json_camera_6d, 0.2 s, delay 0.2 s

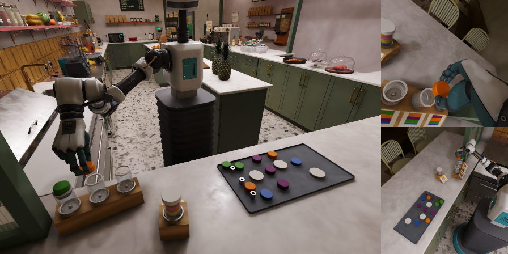R -308 111 564, 3 88 48, 22 46 -86, 35, tips 15 21 124, 24 70 125, 6 72 125, -10 43 56, -22 42 51. Base. Camera 580, -2 -88 -48
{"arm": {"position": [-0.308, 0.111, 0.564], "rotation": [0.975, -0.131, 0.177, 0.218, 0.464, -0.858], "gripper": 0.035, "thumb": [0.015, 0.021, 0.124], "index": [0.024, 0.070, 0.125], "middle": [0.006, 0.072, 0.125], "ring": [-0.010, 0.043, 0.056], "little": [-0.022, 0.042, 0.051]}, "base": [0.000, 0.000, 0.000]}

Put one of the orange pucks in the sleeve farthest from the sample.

{"arm": {"position": [-0.382, 0.132, 0.547], "rotation": [0.999, -0.041, 0.034, 0.049, 0.480, -0.876], "gripper": 0.020, "thumb": [0.016, 0.037, 0.120], "index": [0.023, 0.062, 0.123], "middle": [0.006, 0.064, 0.123], "ring": [-0.010, 0.042, 0.056], "little": [-0.022, 0.041, 0.051]}, "base": [0.000, 0.000, 0.000]}
